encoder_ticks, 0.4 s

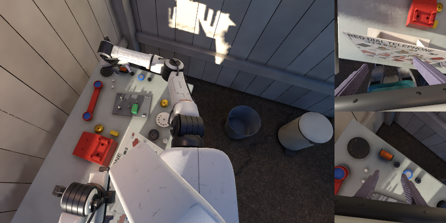R joints 16 68 -3 76 -127 98 -113, 375 -666 106, -5 -22 -97, -98 -15 9, 62. L joints 111 8 -83 106 -67 94 -80, 303 -33 318, 0 0 -100, 0 -100 0, 128. Torso joints 390. Base. Camera 103 -60 1058, 2 -36 -93, -100 -3 -1
2228,2823,2012,2910,601,3159,762,62,3316,2140,1109,3256,1289,3113,1141,128,390,0,0,2048

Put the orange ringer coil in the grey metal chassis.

2425,2742,1927,2673,445,3090,849,62,3316,2140,1109,3256,1290,3113,1141,128,390,0,0,2048
